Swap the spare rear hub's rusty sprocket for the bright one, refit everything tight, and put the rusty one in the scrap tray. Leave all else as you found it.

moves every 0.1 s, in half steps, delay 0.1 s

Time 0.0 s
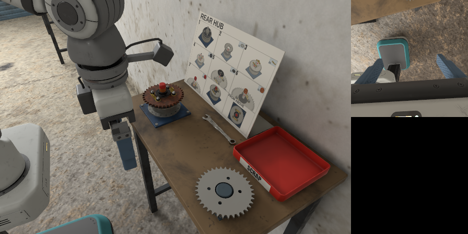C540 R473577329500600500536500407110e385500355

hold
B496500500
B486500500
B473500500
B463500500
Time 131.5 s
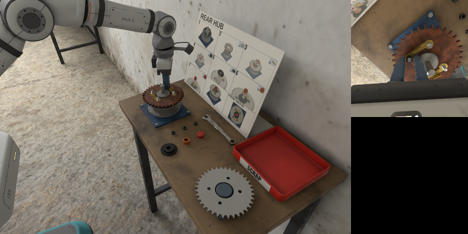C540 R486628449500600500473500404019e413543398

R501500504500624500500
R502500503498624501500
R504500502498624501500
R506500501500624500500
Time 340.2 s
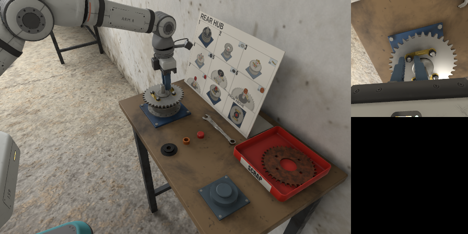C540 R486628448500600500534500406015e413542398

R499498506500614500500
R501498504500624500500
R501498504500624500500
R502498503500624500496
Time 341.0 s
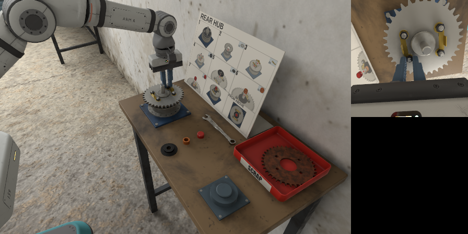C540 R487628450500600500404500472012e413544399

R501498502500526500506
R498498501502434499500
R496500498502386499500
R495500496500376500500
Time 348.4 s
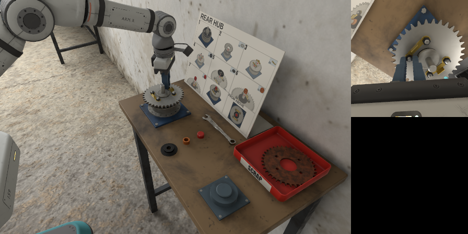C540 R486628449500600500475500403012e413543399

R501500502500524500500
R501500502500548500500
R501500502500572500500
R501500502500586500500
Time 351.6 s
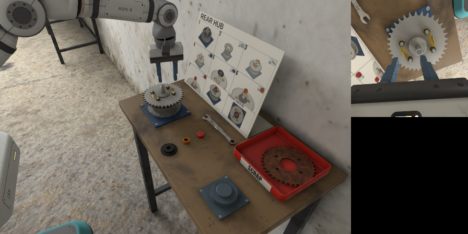C540 R488617443500600500403500477046e412538395

R500486450500400500500
R500492453501400502500
R500494453500402500500
R500496453500402500500
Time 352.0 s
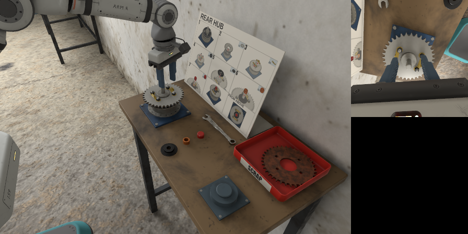C540 R488614433500600500442500419046e410533389

R500496453500400500500
R500500453500400500500
R500502453500400500500
R502504452500400500500
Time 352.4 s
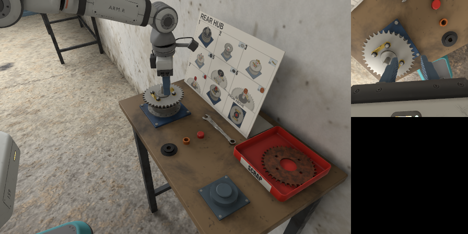C540 R488614423500600500510500400046e408529384

R502506452500400500500
R500510450500402500500
R499510451500402500500
R499514448500400500500
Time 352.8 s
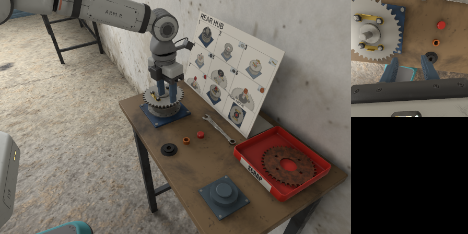C540 R488616411500600501578500438046e408526378

R501518447500400500500
R501524444500402500500
R500532443500402500500
R499546438500404500500
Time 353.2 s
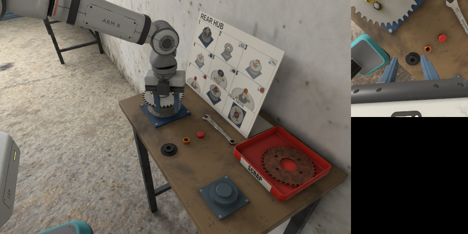C540 R489620401500600500600500495046e408525374

R500560440500414500500
R500568450500440500500
R499568466499468498500
R499556481
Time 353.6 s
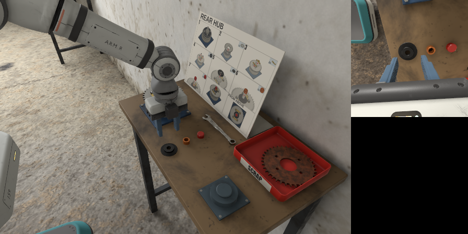C540 R489635389500600500588500547046e412527369

R500542493
R500524497500500500500
hold
hold
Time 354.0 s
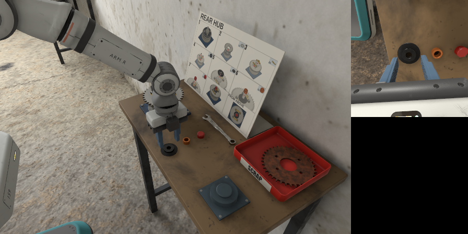C540 R489641388500600500587500549046e415529369

hold
hold
R498510501
R497522500
R497528500
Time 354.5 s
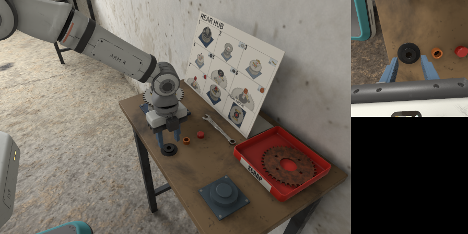C540 R489641388500600500588500548046e415530369

R500526500
R498522501
R500516500
R500508500
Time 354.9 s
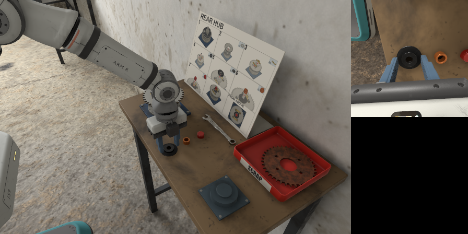C540 R488647388500600500588500548046e417532370

hold
hold
R500498500502500499460
R500498500502500499460
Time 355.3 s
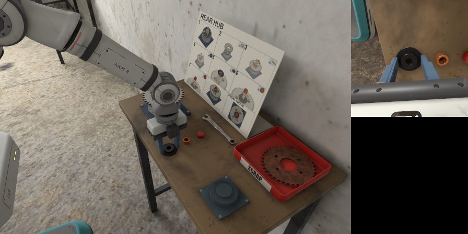C540 R488648388500600500588500548046e417533370

R499500498500500500460
R500500500500500500466
hold
hold
hold
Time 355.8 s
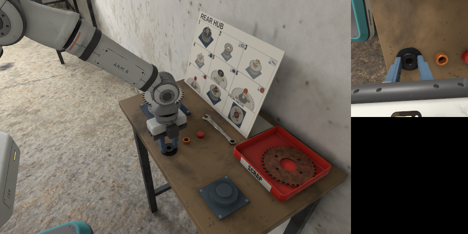C540 R488648388500600500588499548032e417532370

hold
R499480498
R498456501
R499426508
R497410520498500501500
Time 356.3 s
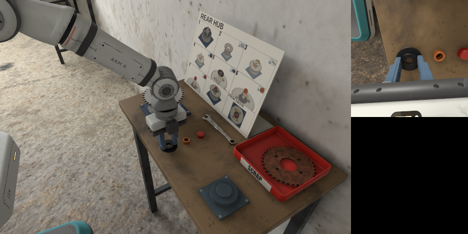C540 R488642389500600500588499548032e415530370

R496404538
R496408558
R493420578
R491434592
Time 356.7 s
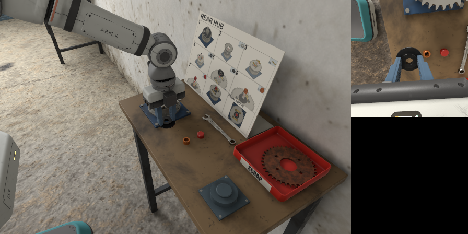C540 R487621400500600500588500548032e407524373

R489452600
R490464607
R491480609
R490490607
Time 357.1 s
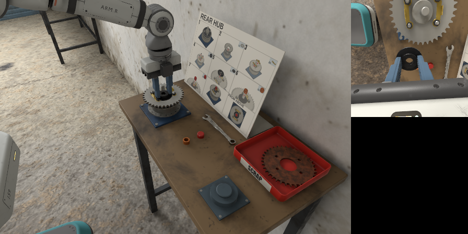C540 R485613419500600499588500548032e406525380

R490502594
R491512576
R495522551
R497524527
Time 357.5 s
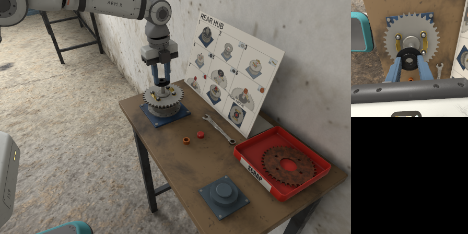C540 R483614438500600500588500548032e407532391

R498516511
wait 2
R499500498
R499500498500502500500
R499504498
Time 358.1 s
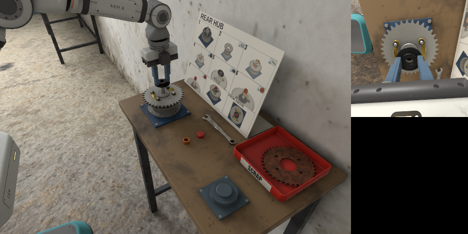C540 R483617440500600500588500548032e408533392

R502508499
R502514499
R500516500
R499520498
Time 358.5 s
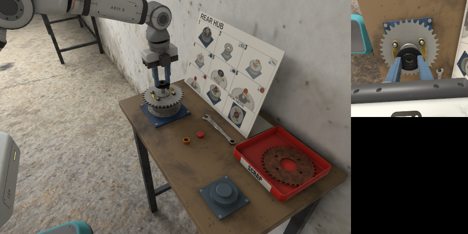C540 R483618439500600500588500548032e408533392

R500524500
R500528500
R500530500
R500522500
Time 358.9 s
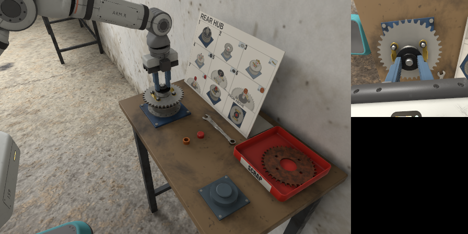C540 R483624439500600500588500548032e409535393

R500512500
R500504500
hold
hold
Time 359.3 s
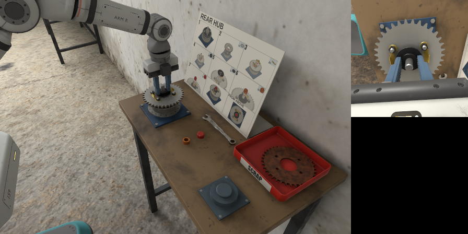C540 R483627439500600500588500548032e410535393

R500500500500500500511
hold
hold
hold
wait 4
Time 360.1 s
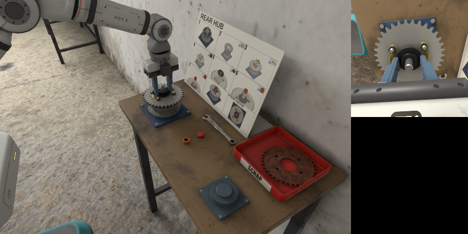C540 R483627440500600500588500548043e410535393

R499490498
R499470498
R503450490500500500492
R511438474
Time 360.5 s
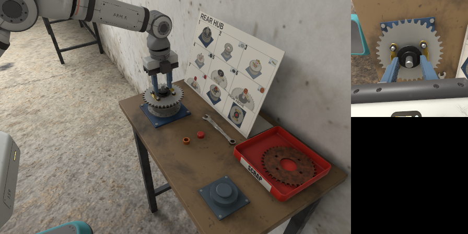C540 R483621439500600500588500548042e409534392

R522450449
R535472422
R541496408
R545512402
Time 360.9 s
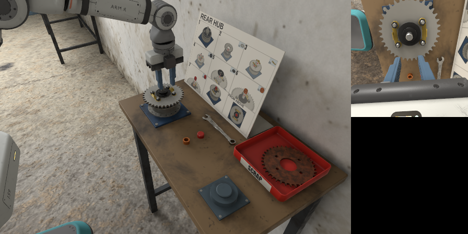C540 R489614427500600500588500548035e409531387

R542526405500498500500
R540538406
R537552415
R533566426
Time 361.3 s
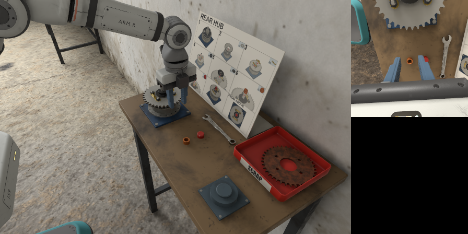C540 R497621407500600500588500548035e414532378

R524572442
R518572460
R509562478
R503550490
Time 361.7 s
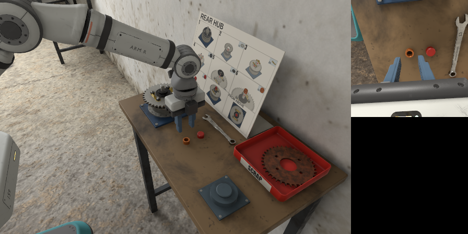C540 R503637396500600500588500548035e422539373

R500532497
R500514500
hold
hold
